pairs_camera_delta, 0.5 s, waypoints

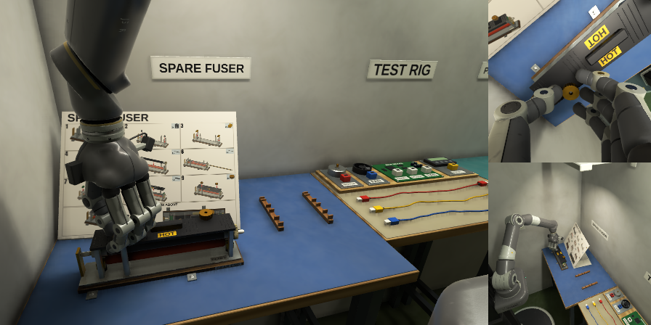R -224 121 520, -3 92 39, 88 21 -42, 26, tips 0 -23 176, 30 18 177, 0 26 178, -30 17 177. Camera 440, 3 -92 -39

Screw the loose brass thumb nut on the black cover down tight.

position x=+5 y=-13 z=-16 rotation rx=+0.4 ry=-10.5 rz=-4.5 grip=+8 thumb thumb_x=+0 thumb_y=-6 thumb_z=+0 index index_x=+0 index_y=+9 index_z=+1 middle middle_x=+0 middle_y=+1 middle_z=+0 ring ring_x=+0 ring_y=+9 ring_z=+1
